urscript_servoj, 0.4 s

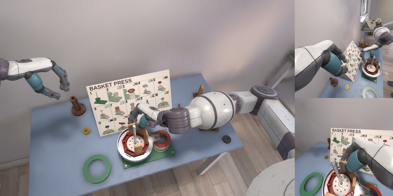R joints 86 36 -72 130 28 -78 108, 619 81 211, 10 56 -82, 98 -18 0, 5, tips 22 44 152, 30 69 154, 6 70 154. L joints 127 58 -84 81 131 -80 -28, 737 294 463, -26 -24 -94, -50 86 -8, 16, tips 22 -40 153, 30 -76 155, 6 -76 154. Torso joints 442. Base. Camera 248 231 1018, 48 -28 -83, -48 -88 3
servoj([1.4980, 0.6370, -1.2574, 2.2696, 0.4826, -1.3671, 1.8906]) # right
rq_move(245) # right
set_thumb([0.022, 0.044, 0.152]) # right
set_index([0.030, 0.069, 0.154]) # right
set_middle([0.006, 0.070, 0.154]) # right
servoj([2.2093, 1.0103, -1.4584, 1.4215, 2.2882, -1.3877, -0.4828]) # left
rq_move(220) # left
set_thumb([0.022, -0.040, 0.153]) # left
set_index([0.030, -0.076, 0.155]) # left
set_middle([0.006, -0.076, 0.154]) # left
set_torso([0.442])
set_base([0.000, 0.000, 0.0000])

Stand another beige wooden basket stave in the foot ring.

servoj([1.4974, 0.6365, -1.2587, 2.2686, 0.4829, -1.3674, 1.8900]) # right
rq_move(240) # right
set_thumb([0.022, 0.043, 0.152]) # right
set_index([0.030, 0.071, 0.154]) # right
set_middle([0.006, 0.071, 0.154]) # right
rq_move(219) # left
set_index([0.030, -0.077, 0.155]) # left
set_middle([0.006, -0.077, 0.154]) # left
